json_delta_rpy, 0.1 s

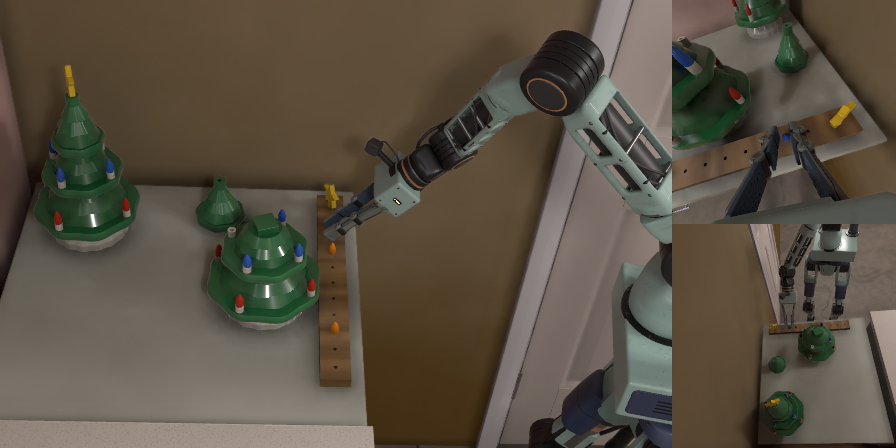R 605 -165 53, 67 10 -73, 14 -99 0, 19. Camera 434 1155 1269, 9 -73 -67, -98 -18 6

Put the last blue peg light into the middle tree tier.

{"arm": {"position": {"x": 0.0, "y": -0.1, "z": -2.3}}}
